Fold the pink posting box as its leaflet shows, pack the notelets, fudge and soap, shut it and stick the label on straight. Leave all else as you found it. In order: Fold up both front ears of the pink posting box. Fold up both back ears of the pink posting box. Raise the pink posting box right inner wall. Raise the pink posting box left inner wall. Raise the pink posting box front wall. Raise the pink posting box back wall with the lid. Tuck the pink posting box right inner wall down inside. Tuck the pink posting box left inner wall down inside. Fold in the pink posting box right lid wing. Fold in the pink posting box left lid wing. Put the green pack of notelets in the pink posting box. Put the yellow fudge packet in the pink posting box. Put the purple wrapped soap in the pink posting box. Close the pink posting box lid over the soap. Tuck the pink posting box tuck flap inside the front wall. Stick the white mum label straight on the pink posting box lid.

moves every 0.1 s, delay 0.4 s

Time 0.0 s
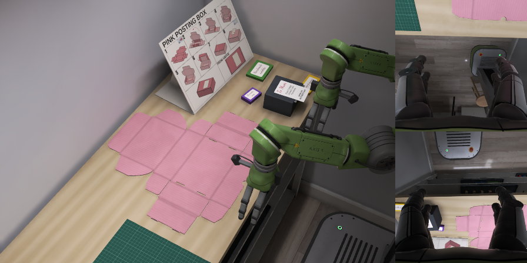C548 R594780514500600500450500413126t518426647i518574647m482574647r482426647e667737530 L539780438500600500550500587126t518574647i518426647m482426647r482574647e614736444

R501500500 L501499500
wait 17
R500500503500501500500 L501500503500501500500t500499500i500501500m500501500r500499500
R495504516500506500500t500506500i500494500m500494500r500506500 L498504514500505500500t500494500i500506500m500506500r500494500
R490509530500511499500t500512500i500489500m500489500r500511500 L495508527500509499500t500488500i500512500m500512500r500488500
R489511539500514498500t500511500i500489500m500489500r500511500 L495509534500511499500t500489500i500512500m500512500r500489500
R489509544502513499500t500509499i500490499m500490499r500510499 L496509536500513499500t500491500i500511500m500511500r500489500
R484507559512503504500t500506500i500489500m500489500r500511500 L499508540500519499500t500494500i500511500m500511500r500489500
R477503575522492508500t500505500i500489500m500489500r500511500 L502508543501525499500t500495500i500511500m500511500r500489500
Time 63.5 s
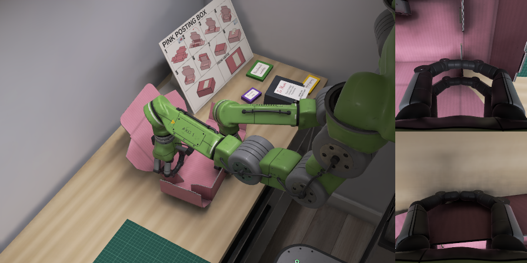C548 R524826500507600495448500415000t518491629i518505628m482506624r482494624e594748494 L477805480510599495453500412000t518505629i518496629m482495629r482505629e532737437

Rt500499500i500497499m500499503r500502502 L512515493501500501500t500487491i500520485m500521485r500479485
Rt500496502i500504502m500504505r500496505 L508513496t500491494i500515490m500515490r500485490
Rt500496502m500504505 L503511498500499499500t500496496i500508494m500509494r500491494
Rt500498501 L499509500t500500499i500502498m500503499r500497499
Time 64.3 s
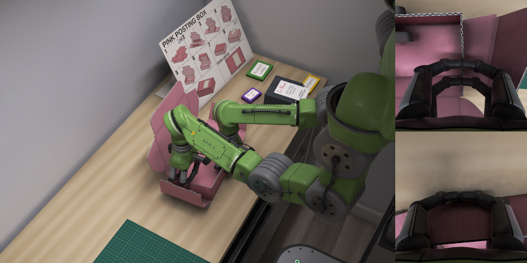C548 R524826500507600495448500415000t518490629i518506628m482506624r482494624e593748494 L488807475505600497453500412000t518506630i518495630m482495628r482505628e543744428

Rt500507495i500487491m500489495r500511494 L504508497500498501500t500492494i500512491m500510494r500490494
Rt500503498i500492495m500494499r500506499 L506507496501497502500t500486489i500521483m500518487r500481487
Rt500499501i500498500m500500503r500501503 L506506496501496501500i500519484m500518487r500481486
Rt500496502i500503502m500504505r500496505 L505504497501497501500t500492494i500513490m500512492r500487491
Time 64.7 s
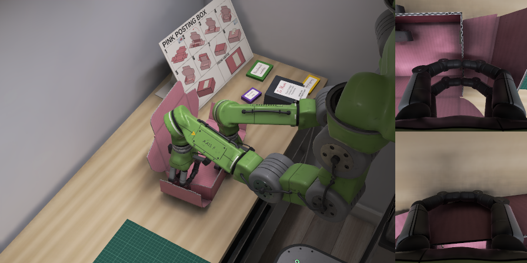C548 R524826500507600495448500415000t518494627i518505627m482506624r482494624e593748494 L488808475505600497453500412000t518508630i518494630m482494627r482506627e544744428

Ri500504502 L504504498t500496497i500508495m500507496r500492496
Ri500503501 L503504499t500501500i500501499m500501500r500498500
Rt500505498i500494497m500498502r500502502 L502506500t500504501i500497501m500497502r500503502
Rt500512492i500484488m500489494r500511494 L501506500t500503501i500496501m500497502
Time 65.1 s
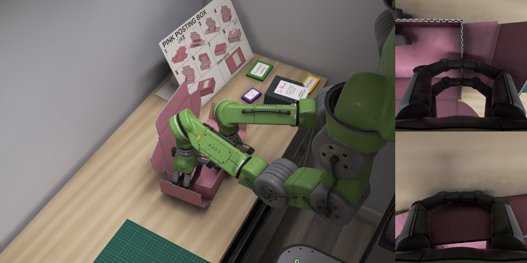C548 R524826500508600495448500415000t518493628i518504627m482506624r482494624e594748494 L490809473502600499457500410000t518506628i518496628m482495626r482506627e547746425

Rt500517488i500478481m500482488r500518487 Lt500501501i500499501m500498502r500502502
Rt500512491i500482486m500485491r500515490 Lt500492495i500510493m500510493r500492495
Rt500507495i500487491m500489495r500511495 Lt500484489i500520485m500519484r500484488
Rt500503498i500492495m500494499r500506499 Lt500485489i500521484m500520483r500482487
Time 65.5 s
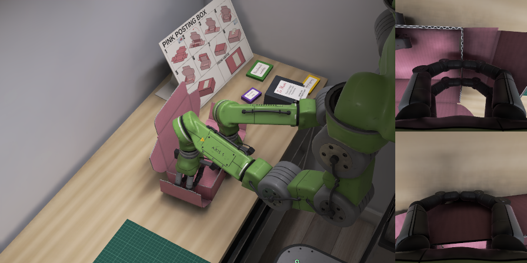C548 R524826500507600495448500415000t518491629i518506628m482506624r482494624e594748494 L491810473501600499458500409000t518508628i518494628m482494626r482506627e549747424

Rt500499500i500498499m500500503r500501502 Lt500489493i500515490m500515490r500487492
Rt500496502i500503502m500504505r500496505 Lt500486491i500521484m500520486r500481487
Ri500504502 Lt500506504i500495504m500492506r500509506
R503499501500497500500t500497502i500505502m500505506r500495506 Li500499503m500497505r500504505
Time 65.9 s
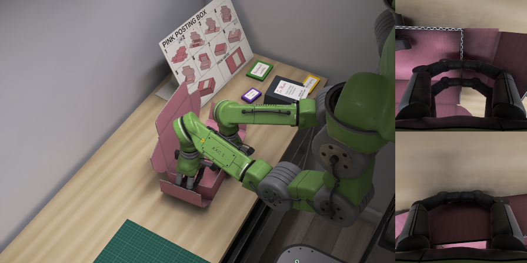C548 R524826500508600495448500415000t518494627i518504627m482506623r482494624e594748494 L492810472501600499458500409000t518507628i518495627m482493626r482506625e550747424

R502487502502492503500t500496501i500507502m500509506r500490506 Lt500505503i500499503m500498505r500503505
R501471503502491504500t500495501i500508502m500511505r500488505
R500464502502494503500r500492502 Li500499503m500503501r500502505
R501478500t500499501i500503501m500503501r500497501 Li500499502m500499500r500502505
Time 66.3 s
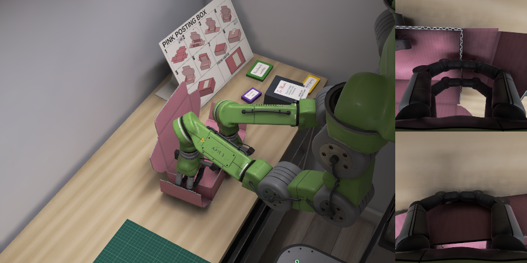C548 R524826500507600495448500415000t518490629i518506628m482506624r482494624e594748494 L491810472501600499458500409000t518506628i518495627m482494626r482506625e549747424

R500493499m500499500r500501500 Lt500499500i500499502m500499499r500501505
R500500500500500500500t500502500i500499500m500497500r500503500 Li500499502
R500500500 Lr500500504
Rm500498500r500502500 Lt500496497i500503499m500507496r500501502
